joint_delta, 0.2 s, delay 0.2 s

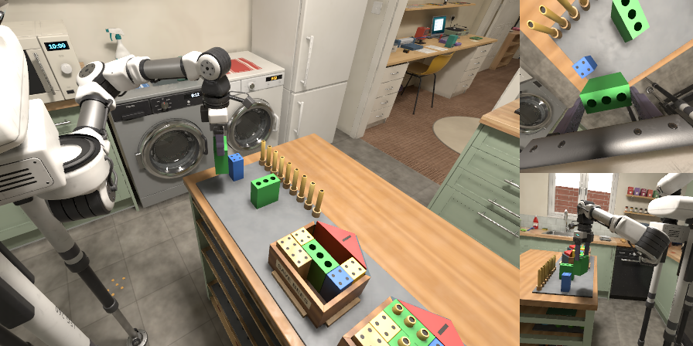R joints -75 105 65 122 64 102 152, 593 65 182, 1 0 -100, -42 -91 0, 78. Torso joints 607. Base. Camera 316 -536 606, 45 63 -63, 83 -55 4

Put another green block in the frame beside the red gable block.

R630559507454459482348490 B500500500
